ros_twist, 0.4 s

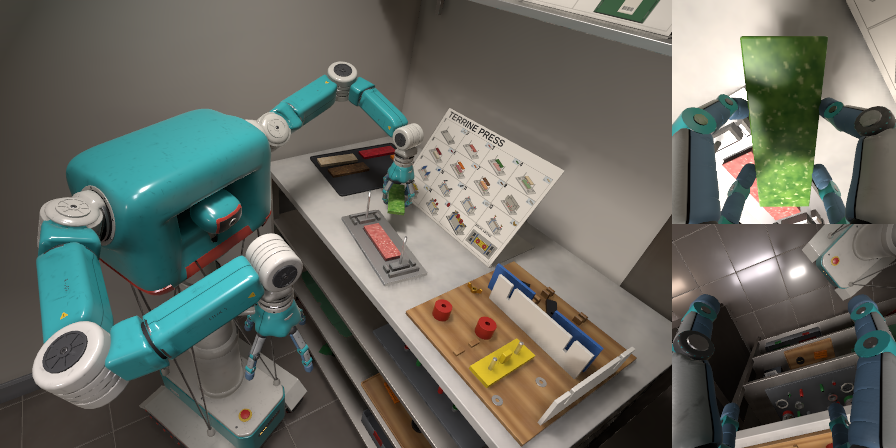R 454 -167 182, 0 0 -100, 0 100 0, 126, tips 0 -73 123, 72 0 123, 0 72 123, -72 0 123. L 350 538 95, 0 0 -100, 32 95 0, 75, tips 0 45 123, 44 0 123, 0 -44 123, -45 0 123. Base. Camera 763 -498 831, -41 67 -62, 82 56 6

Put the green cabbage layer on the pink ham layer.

right_twist: {linear: {x: 0.000, y: 0.000, z: 0.000}, angular: {x: 0.00, y: 0.00, z: 0.00}}
right_gripper: {position: 0.126}
right_thumb: {thumb_x: 0.000, thumb_y: 0.000, thumb_z: 0.000}
right_index: {index_x: 0.000, index_y: 0.000, index_z: 0.000}
right_middle: {middle_x: 0.000, middle_y: 0.000, middle_z: 0.000}
right_ring: {ring_x: 0.000, ring_y: 0.000, ring_z: 0.000}
left_twist: {linear: {x: 0.068, y: -0.249, z: 0.038}, angular: {x: -0.02, y: -0.02, z: 0.92}}
left_gripper: {position: 0.061}
left_thumb: {thumb_x: 0.000, thumb_y: 0.000, thumb_z: 0.000}
left_index: {index_x: 0.000, index_y: 0.000, index_z: 0.000}
left_middle: {middle_x: 0.000, middle_y: 0.000, middle_z: 0.000}
left_ring: {ring_x: 0.000, ring_y: 0.000, ring_z: 0.000}
cmd_vel: {linear: {x: 0.000, y: 0.000}, angular: {z: 0.000}}
